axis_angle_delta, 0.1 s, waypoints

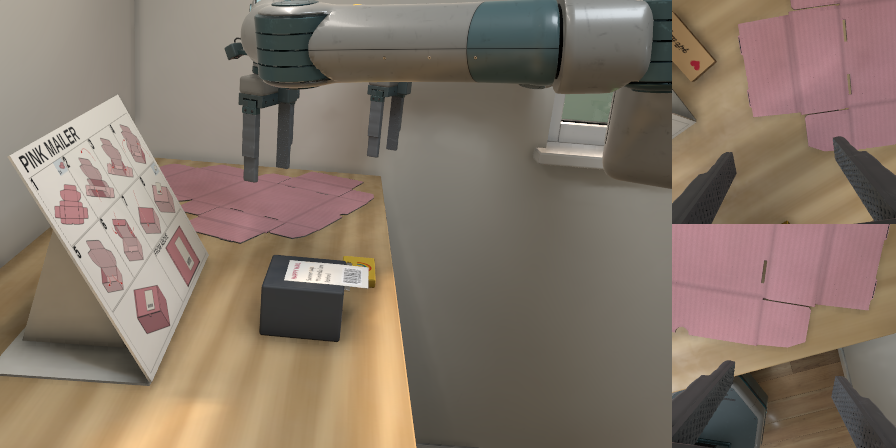R 618 -330 119, -1 3 -100, -1 -100 -3, 100. L 685 57 137, 0 -2 -100, -1 -100 2, 100. Base. Camera 37 1199 475, 38 -87 -31, -90 -43 8

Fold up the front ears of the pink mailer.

right position: 4.9 1.5 -1.0; rotation: 0.92 -0.38 0.00 0.5
left position: -1.2 -7.5 -2.8; rotation: -1.00 0.04 -0.03 0.9
base: 0.0 0.1 -0.1
